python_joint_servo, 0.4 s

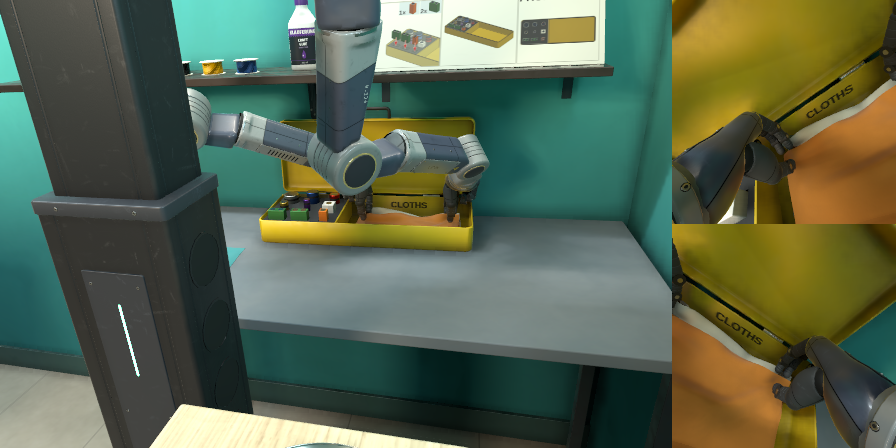R joints -13 20 57 63 29 -45 -63, 548 -322 34, 19 7 -98, 98 3 20, 15, tips 15 32 124, 24 61 125, 6 62 125, -10 40 66, -22 39 59. L joints -24 38 -57 39 -20 -50 92, 540 -115 33, 20 -5 -98, -98 -3 -20, 14, tips 15 -32 125, 24 -61 125, 6 -61 125, -10 -41 66, -21 -39 60. Torso joints 661. Base. Camera -551 -370 480, 88 27 -39, 26 -96 -6
right.servo_j([-0.235, 0.342, 0.990, 1.101, 0.510, -0.793, -1.097])
right.gripper.move(0.015)
right.move_thumb(0.015, 0.032, 0.124)
right.move_index(0.024, 0.061, 0.125)
right.move_middle(0.006, 0.062, 0.125)
right.move_ring(-0.010, 0.040, 0.066)
right.move_little(-0.022, 0.039, 0.059)
left.servo_j([-0.411, 0.666, -0.999, 0.679, -0.356, -0.877, 1.611])
left.gripper.move(0.014)
left.move_thumb(0.015, -0.032, 0.125)
left.move_index(0.024, -0.061, 0.125)
left.move_middle(0.006, -0.061, 0.125)
left.move_ring(-0.010, -0.041, 0.066)
left.move_little(-0.021, -0.039, 0.060)
torso.move(0.661)
base.move(0.000, 0.000, 0.000)

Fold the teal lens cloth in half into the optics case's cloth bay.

right.servo_j([-0.261, 0.338, 1.009, 1.145, 0.492, -0.820, -1.068])
right.move_ring(-0.010, 0.041, 0.066)
left.servo_j([-0.385, 0.657, -0.997, 0.740, -0.349, -0.911, 1.573])
left.move_index(0.024, -0.062, 0.125)
left.move_little(-0.021, -0.039, 0.059)
